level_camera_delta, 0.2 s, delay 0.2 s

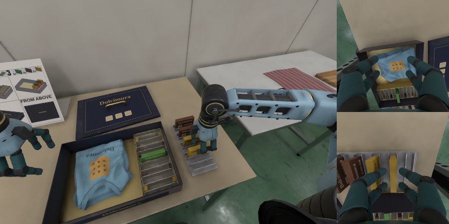R 123 472 282, 0 100 0, 28 0 -96, 25, tips 18 -21 132, 19 20 131, -19 20 131, -19 -20 131. L -355 363 175, 0 100 0, -13 0 99, 59, tips 18 38 131, 19 -38 131, -19 -38 131, -19 38 131. Base. Head -17 46. Camera 554, 0 72 69, 100 0 0

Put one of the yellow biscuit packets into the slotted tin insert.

R499513499500500500499t500500500i500500500m500500500r500500500 L500500500500500500501t500500500i500500500m500500500r500500500 B500500500
